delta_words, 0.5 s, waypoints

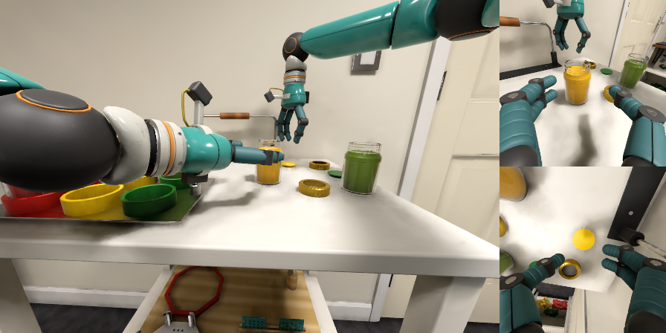R 122 43 503, 0 100 0, -23 0 97, 53, tips 0 -35 138, 12 35 140, -12 35 140. L 7 52 301, 64 16 75, 76 1 -65, 78, tips 0 48 145, 12 -47 147, -12 -47 146. Base. Camera 927, 0 25 97, 100 0 0

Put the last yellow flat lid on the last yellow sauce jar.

R down 27 ccw 1 close 13t500512495i500489496m500490496 L right 1 down 12 near 1 open 1t500501500i500499500m500500500 B500500500
